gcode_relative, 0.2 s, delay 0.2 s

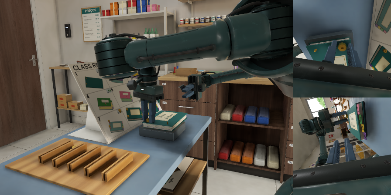R 465 -72 116, -16 98 -12, 2 -12 -99, 14. L 453 165 68, 0 0 -100, 100 -8 0, 27. Base. Camera -121 743 322, 69 -69 -22, -71 -70 -3

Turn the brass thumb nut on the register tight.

T2 G91 G1 X0.7 Y0.0 Z-0.2 A0.0 B0.1 C0.6 S26.7
